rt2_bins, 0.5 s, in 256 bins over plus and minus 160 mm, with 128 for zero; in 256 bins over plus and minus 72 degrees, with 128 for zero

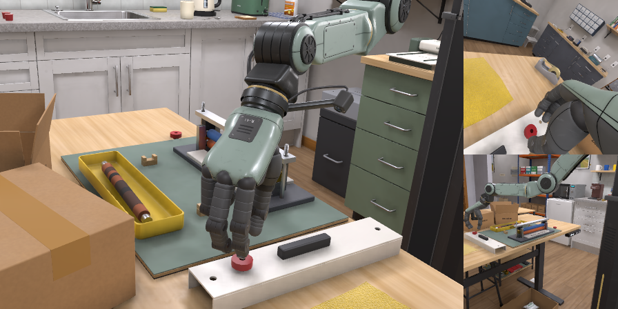R 574 515 85, 0 0 -100, 63 77 0, 38, tips 20 27 149, 31 85 150, 8 85 150, -13 49 80. Base. Camera 714 1079 421, -19 -91 -36, -98 18 5

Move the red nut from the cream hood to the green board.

0 130 129 112 128 128 128 170 128 128 128 128 128 128 128 128 128 128 128 128 128 128 128
